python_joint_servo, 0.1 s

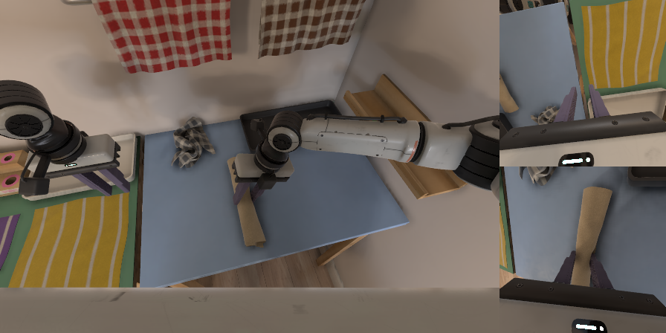R joints 69 23 -94 93 80 -63 -123, 406 15 25, -8 32 -94, 21 -92 -33, 34. L joints 92 70 -107 121 78 -75 65, 392 316 111, 8 2 -100, -22 97 0, 30. Torso joints 376. Base. Head 0 56. Camera 141 0 573, 56 0 -83, 0 -100 0
right.servo_j([1.197, 0.398, -1.640, 1.629, 1.395, -1.099, -2.148])
right.gripper.move(0.034)
left.servo_j([1.614, 1.226, -1.872, 2.108, 1.369, -1.303, 1.138])
left.gripper.move(0.030)
torso.move(0.376)
base.move(0.000, 0.000, 0.000)
head.move(0.000, 0.976)

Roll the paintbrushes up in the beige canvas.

right.servo_j([1.152, 0.449, -1.601, 1.626, 1.453, -1.036, -2.244])
right.gripper.move(0.032)
